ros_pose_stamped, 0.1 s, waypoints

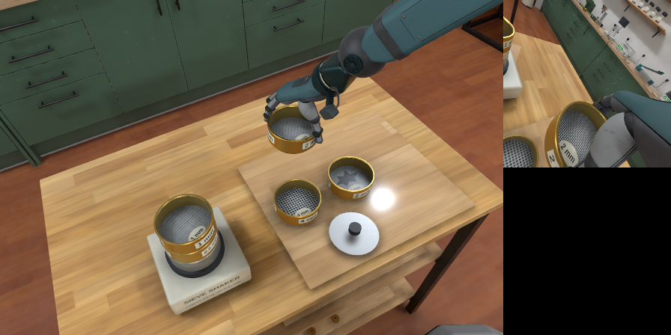R 651 282 212, 0 0 -100, 91 41 0, 96, tips 15 -10 123, 22 110 121, 4 107 125. Base. Camera 184 601 763, 59 -27 -77, -49 -87 -7
pose: {position: {x: 0.6514, y: 0.2819, z: 0.2116}, orientation: {x: -0.542, y: -0.840, z: 0.002, w: 0.000}}
gripper: {position: 0.0960}
thumb: {thumb_x: 0.0153, thumb_y: -0.0100, thumb_z: 0.1230}
index: {index_x: 0.0216, index_y: 0.1102, index_z: 0.1208}
middle: {middle_x: 0.0040, middle_y: 0.1074, middle_z: 0.1250}
base: {forward: 0.0000, left: 0.0000, turn_left: 0.000}

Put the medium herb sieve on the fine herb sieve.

pose: {position: {x: 0.6281, y: 0.3778, z: 0.2391}, orientation: {x: -0.509, y: -0.861, z: 0.002, w: 0.000}}
gripper: {position: 0.0882}
thumb: {thumb_x: 0.0134, thumb_y: 0.0013, thumb_z: 0.1251}
index: {index_x: 0.0213, index_y: 0.0981, index_z: 0.1250}
middle: {middle_x: 0.0048, middle_y: 0.0967, middle_z: 0.1261}
base: {forward: 0.0005, left: 0.0000, turn_left: 0.001}
